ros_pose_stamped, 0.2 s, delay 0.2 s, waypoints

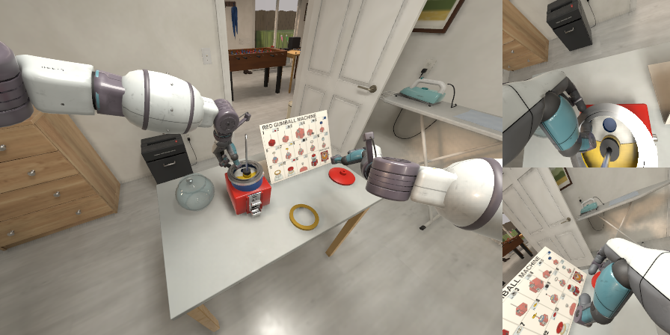R 718 -333 1002, 74 35 -57, 43 -90 0, 28, tips 24 25 133, 24 92 135, 9 55 93. L 762 82 898, -25 -33 -91, -59 -69 42, 13, tips 24 -34 134, 26 -79 135, 9 -56 79. Base. Head 0 41. Camera 227 0 1377, 75 0 -66, 0 -100 0
right_pose: {position: {x: 0.7185, y: -0.3334, z: 1.0022}, orientation: {x: -0.865, y: -0.193, z: -0.452, w: 0.102}}
right_gripper: {position: 0.0279}
right_thumb: {thumb_x: 0.0244, thumb_y: 0.0251, thumb_z: 0.1331}
right_index: {index_x: 0.0245, index_y: 0.0920, index_z: 0.1351}
right_middle: {middle_x: 0.0089, middle_y: 0.0547, middle_z: 0.0927}
left_pose: {position: {x: 0.7616, y: 0.0824, z: 0.8982}, orientation: {x: 0.918, y: -0.333, z: -0.064, w: 0.204}}
left_gripper: {position: 0.0132}
left_thumb: {thumb_x: 0.0242, thumb_y: -0.0335, thumb_z: 0.1338}
left_index: {index_x: 0.0261, index_y: -0.0787, index_z: 0.1354}
left_middle: {middle_x: 0.0086, middle_y: -0.0556, middle_z: 0.0791}
base: {forward: 0.0000, left: 0.0000, turn_left: 0.000}
head: {pan: 0.002, tilt: 0.722}

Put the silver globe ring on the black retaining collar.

right_pose: {position: {x: 0.7186, y: -0.3328, z: 1.0025}, orientation: {x: -0.868, y: -0.192, z: -0.448, w: 0.101}}
right_gripper: {position: 0.0285}
right_thumb: {thumb_x: 0.0244, thumb_y: 0.0250, thumb_z: 0.1332}
right_index: {index_x: 0.0242, index_y: 0.0919, index_z: 0.1351}
right_middle: {middle_x: 0.0089, middle_y: 0.0543, middle_z: 0.0923}
left_pose: {position: {x: 0.7434, y: 0.0833, z: 0.9003}, orientation: {x: 0.919, y: -0.333, z: -0.066, w: 0.201}}
left_gripper: {position: 0.0205}
left_thumb: {thumb_x: 0.0242, thumb_y: -0.0305, thumb_z: 0.1338}
left_index: {index_x: 0.0254, index_y: -0.0853, index_z: 0.1354}
left_middle: {middle_x: 0.0086, middle_y: -0.0550, middle_z: 0.0910}
base: {forward: -0.0001, left: -0.0006, turn_left: 0.000}
head: {pan: 0.003, tilt: 0.722}
